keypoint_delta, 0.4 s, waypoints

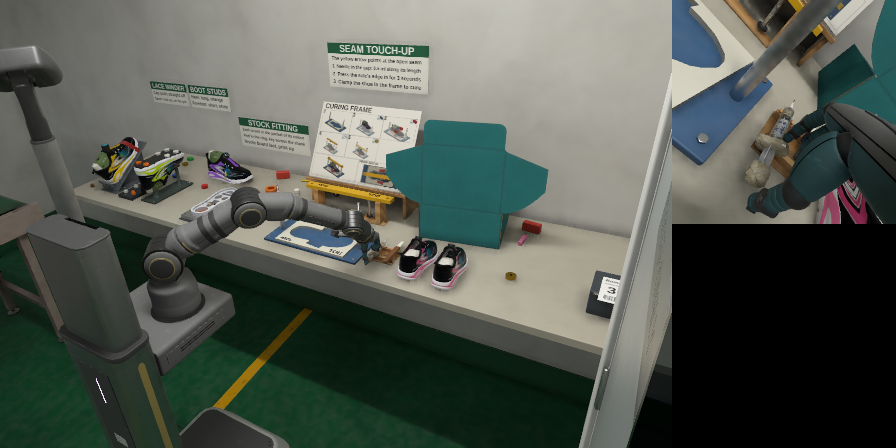R 55 885 1382, 4 100 6, 55 -7 83, 43, tips 12 1 104, 12 77 106, 5 36 62. Base. Camera 922, -3 48 87, 100 7 0

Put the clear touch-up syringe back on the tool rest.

R499495499499500500504498507t500500500i502503499m500500500 B500499500
